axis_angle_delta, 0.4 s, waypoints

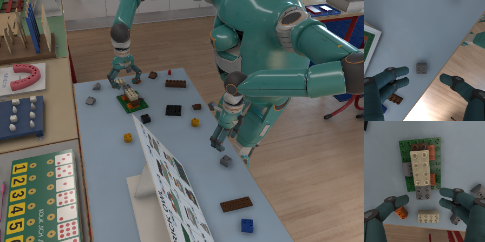R 492 -197 62, -1 -1 -100, 100 -1 -1, 55, tips 0 -37 134, 12 35 135, -12 36 136. L 326 307 87, 0 -1 -100, -95 -32 0, 56, tips 0 37 134, 12 -36 136, -12 -36 136. Base. Camera 824 867 804, -38 -66 -65, -88 48 3

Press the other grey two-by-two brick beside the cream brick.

right position: -0.2 -3.9 3.9; rotation: 0.01 0.00 -1.00 23.6; gripper: 5.6; index: 0.0 0.1 0.0; middle: 0.0 0.1 0.0
left position: -0.3 1.8 -4.6; rotation: 0.02 -0.05 1.00 3.0; gripper: 5.6; thumb: 0.0 0.0 0.0; index: 0.0 0.0 0.0; middle: 0.0 0.0 0.0
base: 0.0 0.0 0.0
